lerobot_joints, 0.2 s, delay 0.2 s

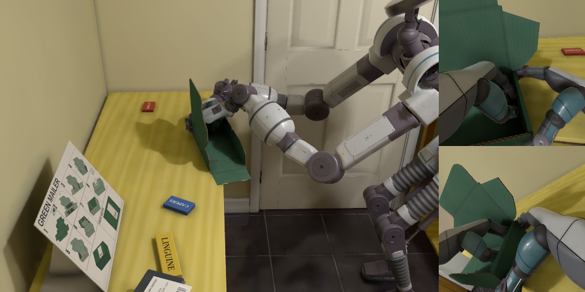R joints 65 17 -2 66 90 -73 2, 870 -163 844, -22 93 -30, 97 24 5, 119, tips 19 -26 145, 30 141 147, 5 136 150. L joints 76 4 -46 85 9 -80 76, 872 -148 832, 15 -39 -91, -93 -36 0, 20, tips 21 -38 153, 29 -77 154, 6 -78 154. Torso joints 391. Base. Camera 835 1729 1902, 0 -85 -52, -100 1 -1
{"right_j1.pos": 65.3, "right_j2.pos": 17.4, "right_j3.pos": -2.3, "right_j4.pos": 65.6, "right_j5.pos": 89.7, "right_j6.pos": -73.5, "right_j7.pos": 2.4, "right_grip.pos": 100, "right_thumb_x.pos": 19.5, "right_thumb_y.pos": -25.8, "right_thumb_z.pos": 144.7, "right_index_x.pos": 29.7, "right_index_y.pos": 141.1, "right_index_z.pos": 146.9, "right_middle_x.pos": 5.5, "right_middle_y.pos": 136.4, "right_middle_z.pos": 150.3, "left_j1.pos": 76.3, "left_j2.pos": 4.3, "left_j3.pos": -45.9, "left_j4.pos": 84.9, "left_j5.pos": 8.6, "left_j6.pos": -79.7, "left_j7.pos": 76.3, "left_grip.pos": 16, "left_thumb_x.pos": 21.3, "left_thumb_y.pos": -37.8, "left_thumb_z.pos": 153.1, "left_index_x.pos": 29.4, "left_index_y.pos": -77.4, "left_index_z.pos": 154.5, "left_middle_x.pos": 5.6, "left_middle_y.pos": -78.0, "left_middle_z.pos": 154.5, "t1.pos": 391.0, "forward.pos": 0.0, "left.pos": 0.0, "turn_left.pos": 0.0}

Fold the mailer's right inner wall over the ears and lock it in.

{"right_j1.pos": 61.4, "right_j2.pos": 16.4, "right_j3.pos": -2.4, "right_j4.pos": 72.4, "right_j5.pos": 86.4, "right_j6.pos": -68.2, "right_j7.pos": 7.4, "right_grip.pos": 100, "right_thumb_x.pos": 20.8, "right_thumb_y.pos": -20.4, "right_thumb_z.pos": 146.7, "right_index_x.pos": 30.4, "right_index_y.pos": 130.1, "right_index_z.pos": 151.3, "right_middle_x.pos": 5.7, "right_middle_y.pos": 129.6, "right_middle_z.pos": 152.0, "left_j1.pos": 76.3, "left_j2.pos": 7.1, "left_j3.pos": -46.1, "left_j4.pos": 86.6, "left_j5.pos": 14.1, "left_j6.pos": -77.0, "left_j7.pos": 71.7, "left_grip.pos": 16, "left_thumb_x.pos": 21.2, "left_thumb_y.pos": -38.0, "left_thumb_z.pos": 153.1, "left_index_x.pos": 30.8, "left_index_y.pos": -77.2, "left_index_z.pos": 154.7, "left_middle_x.pos": 5.5, "left_middle_y.pos": -77.9, "left_middle_z.pos": 154.5, "t1.pos": 391.4, "forward.pos": 0.0, "left.pos": 0.0, "turn_left.pos": 0.0}
